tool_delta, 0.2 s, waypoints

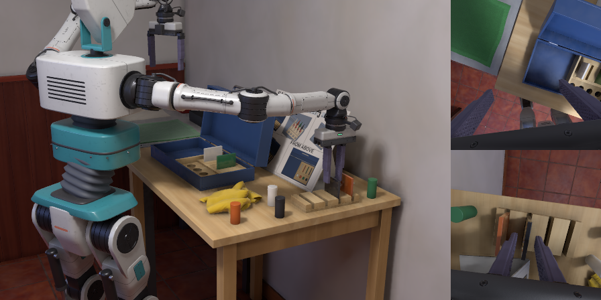R 344 662 1769, 0 100 0, -90 0 -44, 34. L -227 386 2270, 0 100 0, 83 0 -56, 128. Base. Camera 744, 0 31 95, 100 0 0

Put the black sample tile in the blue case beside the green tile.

R500500515500500500500 L500500500 B500500500
